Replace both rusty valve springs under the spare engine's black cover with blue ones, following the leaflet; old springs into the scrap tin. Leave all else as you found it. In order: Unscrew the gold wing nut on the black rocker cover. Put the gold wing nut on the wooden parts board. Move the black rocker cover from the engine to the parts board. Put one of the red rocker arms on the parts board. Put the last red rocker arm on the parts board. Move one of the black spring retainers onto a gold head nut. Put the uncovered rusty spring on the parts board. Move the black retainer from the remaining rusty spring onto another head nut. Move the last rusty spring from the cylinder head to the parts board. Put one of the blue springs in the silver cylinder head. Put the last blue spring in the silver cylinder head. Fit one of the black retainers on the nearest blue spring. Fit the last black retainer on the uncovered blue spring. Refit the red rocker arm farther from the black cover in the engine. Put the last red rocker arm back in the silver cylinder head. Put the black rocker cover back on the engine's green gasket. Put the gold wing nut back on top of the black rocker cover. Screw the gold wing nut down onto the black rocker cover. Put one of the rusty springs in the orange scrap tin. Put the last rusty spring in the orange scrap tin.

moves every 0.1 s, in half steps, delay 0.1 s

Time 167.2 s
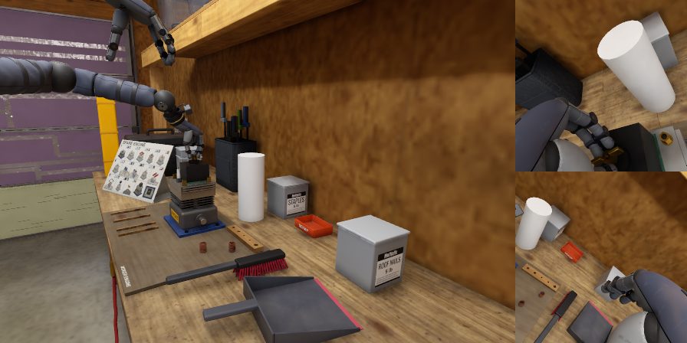C513 R433477421500600500585500553096t515488623i521606624m504606625r487607622l472604602e455439339 L437548525500600500438500422015t514470625i524438625m506442625r490457556l478458551e345483486

L497502510t501515500i499484500m500480500r500501504l500502504
L498500514m500487500r500503504l500500505
L497500518r500502504l501501505
L499500520i500498500r500502503l501501504
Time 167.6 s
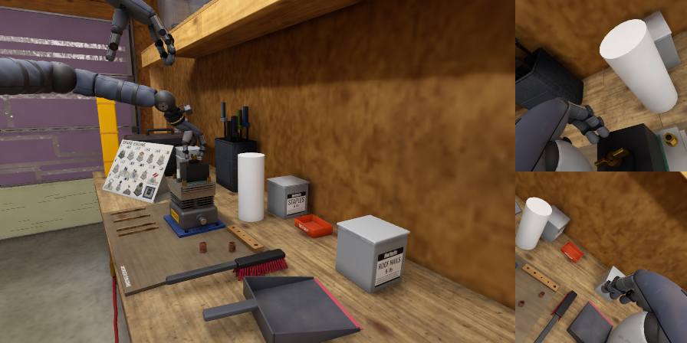C513 R433477421500600500585500553096t515488623i521606624m504606625r487607622l472604602e455439339 L437549527500600500438500422049t515485625i524422625m506421625r490460561l478460556e345483486

L502500523r500500502
L506500524r500500502l500500502
L510500524t500499500l500500501
L517498521r500500502
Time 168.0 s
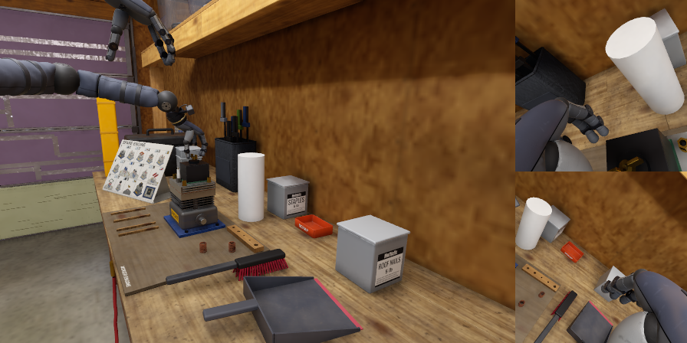C513 R433477421500600500585500553096t515488623i521606624m504606625r487607622l472604602e455439339 L438549533500600500438500422051t515486625i524421625m506421625r490460565l479461559e348484486

L522498518
L528500512t500497499
L534500503
L533500493t501495499e531496492
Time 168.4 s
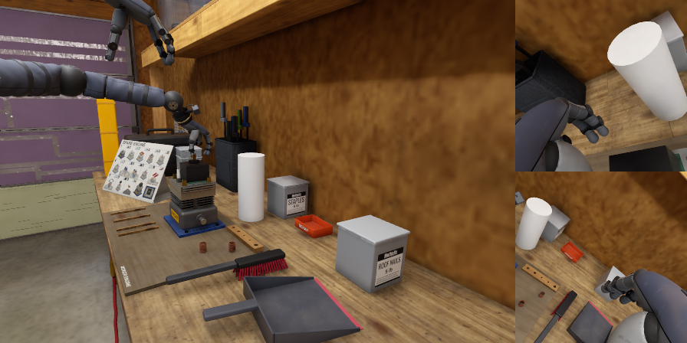C513 R433477421500600500585500553096t515488623i521606624m504606625r487607622l472604602e455439339 L442549536500600500438500422053t513489624i524421625m506421625r490460566l478461560e354485485

L526500482
L516498471t504496500
L508500465
L495500465t505500501
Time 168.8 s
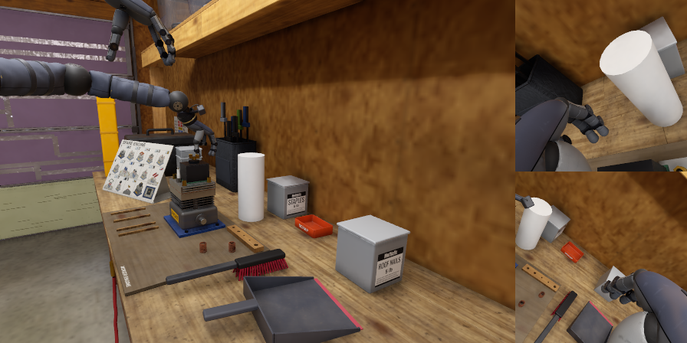C513 R433477421500600500585500553096t515488623i521606624m504606625r487607622l472604602e455439339 L447549532500600500438500422046t513482623i524421625m506421625r490460566l478461560e358484484

L481500470t504503501
L472500482t503505501
L467502493t501506501
L467502506t499506500
